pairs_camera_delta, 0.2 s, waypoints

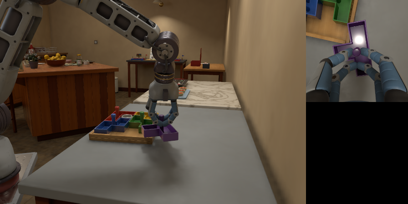R 31 61 842, -3 86 50, 100 -1 8, 12, tips 19 -14 146, 18 14 146, -18 5 143, -18 -5 143. Camera 360, 0 -97 -23

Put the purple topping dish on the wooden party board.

position x=-12 y=-3 z=+6 rotation rx=+0.2 ry=+9.3 rz=+2.3 grip=-12 thumb thumb_x=+0 thumb_y=+17 thumb_z=-8 index index_x=+0 index_y=-25 index_z=-12 middle middle_x=+0 middle_y=-15 middle_z=-8 ring ring_x=+0 ring_y=+15 ring_z=-8
